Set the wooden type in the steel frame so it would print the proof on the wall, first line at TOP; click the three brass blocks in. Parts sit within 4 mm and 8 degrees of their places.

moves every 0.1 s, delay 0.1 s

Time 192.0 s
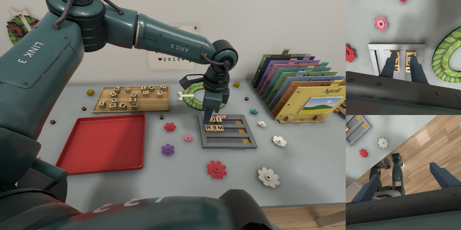C545 R588531272499600499593500464110e611487202 L523597343500600501535499594030e451522330 E521546

L439501528500533500500
L439500528500533500500
L438500528499533501500
L438501528499533501500
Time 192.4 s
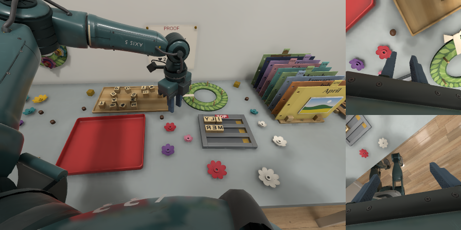C545 R588530272499600499593500464110e611487202 L496597356500600501576499565030e427524328 E521546

L439501529500533500500e460506487
L440501529500533500500e465505486
L444503527500531500500
L451506523500528501500
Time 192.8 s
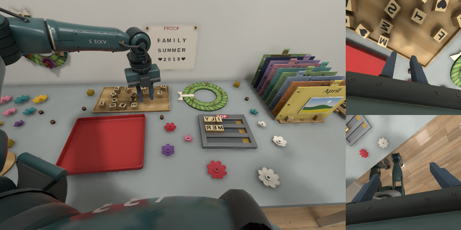C545 R588530272499600499593500464110e611487202 L469598369501600501597499522030e411527322 E521546

L467505515500519501500
L483503508500510500500
L493502503
hold
